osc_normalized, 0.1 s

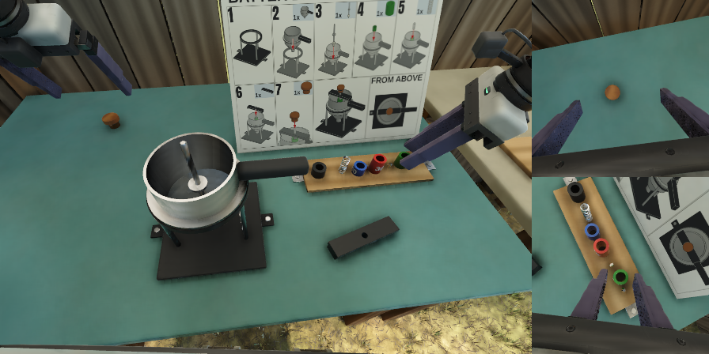R 482 -276 46, 17 35 -92, 90 -44 0, 42. L 570 361 122, 42 4 -91, 9 -100 0, 128. Base. Camera 145 2 396, 61 2 -79, 3 -100 0

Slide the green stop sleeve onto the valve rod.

[0.003, 0.002, -0.020, 0.000, 0.000, 0.000, 0.34, 0.000, 0.000, 0.000, 0.000, 0.000, 0.000, -1.00, 0.000, 0.000, 0.000]
